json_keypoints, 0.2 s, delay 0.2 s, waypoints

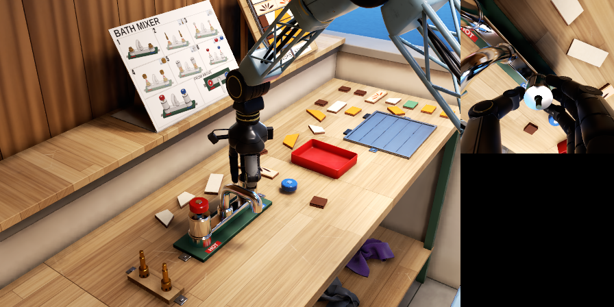R 755 -160 90, 0 0 -100, 69 -72 0, 47, tips 0 -34 176, 30 23 176, 0 36 178, -30 22 176. Camera 111 794 820, 52 -70 -49, -81 -59 -2
{"arm": {"points": [755.0, -159.8, 210.3, 731.8, -135.8, 90.2, 778.2, -184.5, 90.4], "thumb": [0.0, -34.1, 175.7], "index": [30.3, 22.7, 175.9], "middle": [0.0, 36.5, 178.4], "ring": [-30.3, 22.4, 175.7]}}

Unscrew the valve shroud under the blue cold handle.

{"arm": {"points": [757.0, -161.6, 210.4, 732.5, -152.7, 90.3, 781.8, -171.0, 90.4], "thumb": [0.0, -17.5, 171.3], "index": [30.3, 22.8, 176.0], "middle": [0.0, 20.8, 175.4], "ring": [-30.3, 22.4, 175.5]}}
